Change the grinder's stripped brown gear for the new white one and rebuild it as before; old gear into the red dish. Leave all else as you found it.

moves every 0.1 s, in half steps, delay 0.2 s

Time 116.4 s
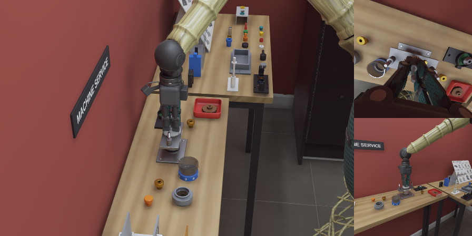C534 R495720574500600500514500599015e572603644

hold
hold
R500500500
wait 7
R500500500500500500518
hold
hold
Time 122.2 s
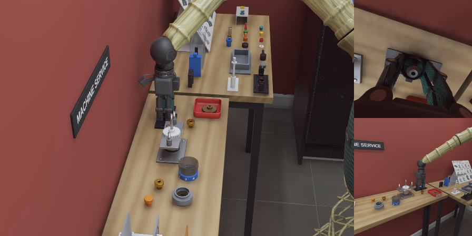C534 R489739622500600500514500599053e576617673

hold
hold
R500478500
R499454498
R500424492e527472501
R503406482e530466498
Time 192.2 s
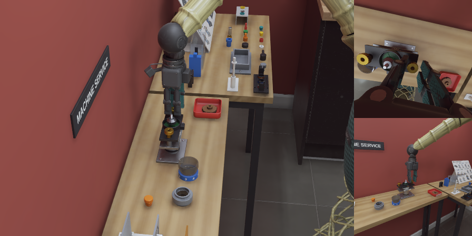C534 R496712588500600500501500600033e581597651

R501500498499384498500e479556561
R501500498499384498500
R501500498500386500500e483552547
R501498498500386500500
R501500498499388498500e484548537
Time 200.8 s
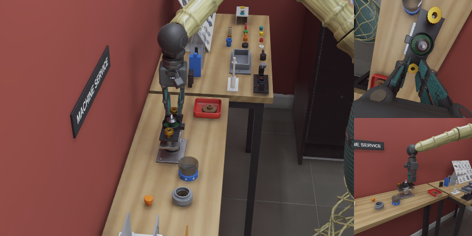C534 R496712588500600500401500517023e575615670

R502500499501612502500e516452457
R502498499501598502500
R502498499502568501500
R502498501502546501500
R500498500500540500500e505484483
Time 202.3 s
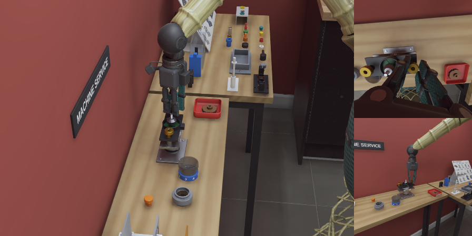C534 R496712588500600499556501583023e584591642

hold
hold
hold
hold
R500500500500498500510
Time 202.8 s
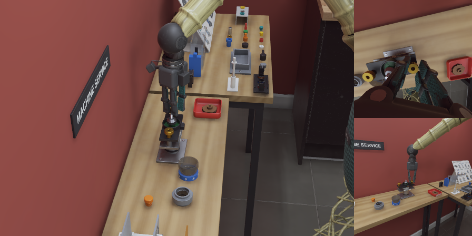C534 R496712588500600499558501581023e584592642

hold
hold
hold
R501498498
R501480498
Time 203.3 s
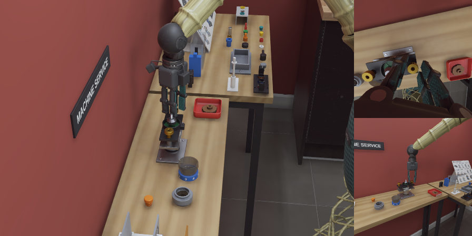C534 R496713588500600499558501582034e584592642

R501458498
R503446490500498500500
R504448476500496500538
R505466443500490500500e501492475
R508486409502482501500e483498456
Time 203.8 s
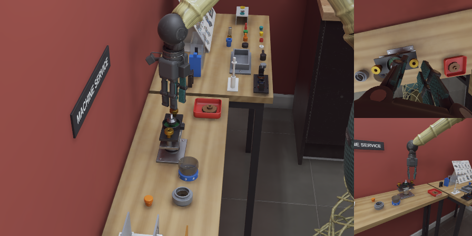C534 R497702586500600499557501582037e588588641

R510506389502478499500e471504440
R512518381501478498500e465510432
R512528381500478500500e463516430
R513534383500476500500
R513540383498476499500
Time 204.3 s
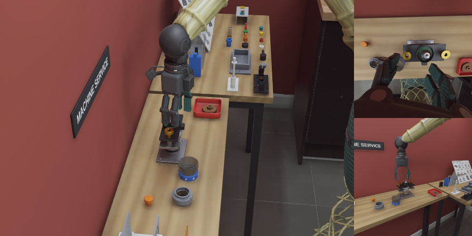C534 R499704557500600500540500592071e580590625

R513546385498478499500e460528427
R511552393500480500500e460532427
R509556401500480500500e463536430
R508556419498484501500e468534442
R508552440498488501500e473530455
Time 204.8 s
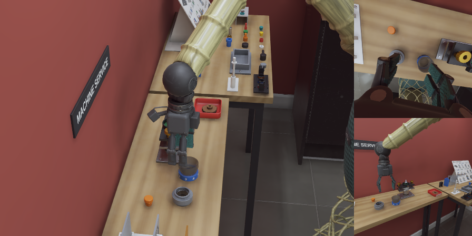C534 R502717527500600501520499598071e569598605

R505542466498492499500
R502534484
R500520494
R501506498499500502500
hold
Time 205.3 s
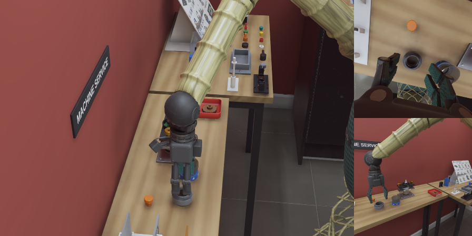C534 R503727518501600500514500599072e564604597

hold
hold
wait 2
R498518499
R496536499
R496548499
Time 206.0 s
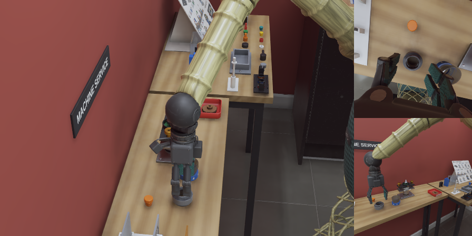C534 R503727518500600500514500599071e564604596

R498546499
R502538499e485520494
R502526499
R500512500
hold
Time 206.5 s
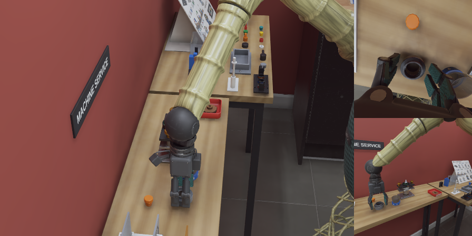C534 R502739517500600500514500599072e560609594

hold
R500500500500500500477
hold
hold
hold
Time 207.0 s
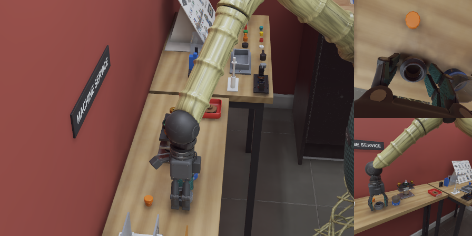C534 R502740517500600500514500599060e560609594

hold
R500500500500500500491
hold
hold
R499478502
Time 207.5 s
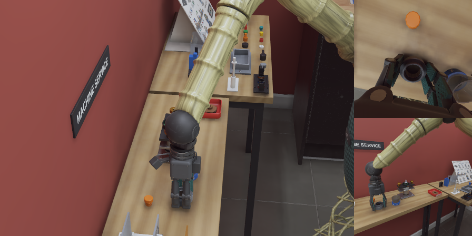C534 R502740517500600500514500599055e560609594

R500452506500496500500
R497424526500480500500
R493408548500460500500e515474583
R489408570499444498500
R487414584499432496500
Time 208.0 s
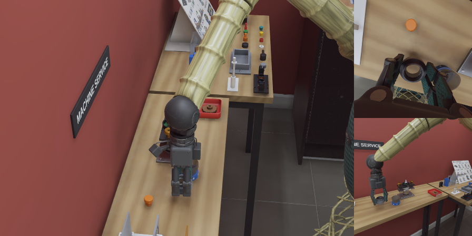C534 R501725523499600500499500600055e564604603

R487422592501424498500
R486428598501420498500e509512625
R485436602501416498500e509524627
R483444605501414498500e511530619
R484454603501414498500e513534609
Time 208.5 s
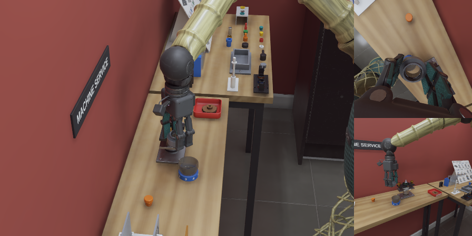C534 R498705548500600500434500575055e567605637

R486466596501420498500e513536597
R486486581501434498500e508534577
R489504561502450499500e503532557
R495530532502470501500e494526529
R499546510e489520509
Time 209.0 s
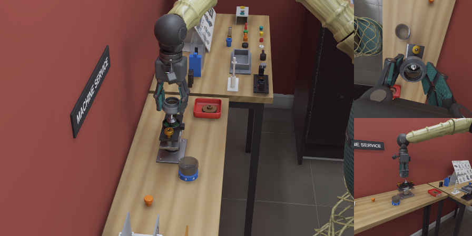C534 R495698572500600500402500519055e571614661

R499544502500498500500
R500534500
R500516500
hold
R501498498
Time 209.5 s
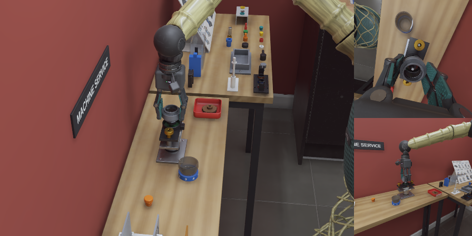C534 R494708574500600500401500514055e568618662

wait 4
R500500500
R501502502
R501504504
R501508502
R500510500
